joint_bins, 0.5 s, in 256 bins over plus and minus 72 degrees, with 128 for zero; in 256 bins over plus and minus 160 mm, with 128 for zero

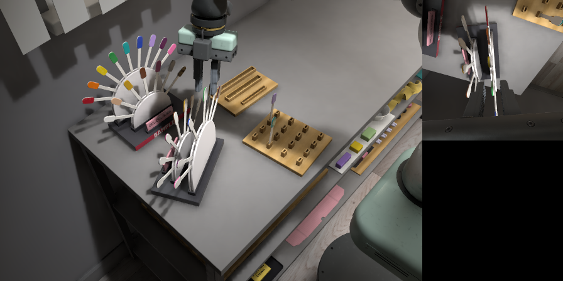R joints -48 23 -30 84 27 79 78, 486 291 236, -12 24 -96, -90 -45 0, 22. Torso joints 415. Camera 21 716 793, 48 -44 -76, -71 -70 -4

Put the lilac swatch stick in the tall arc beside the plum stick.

126 113 120 148 108 119 136 51 128
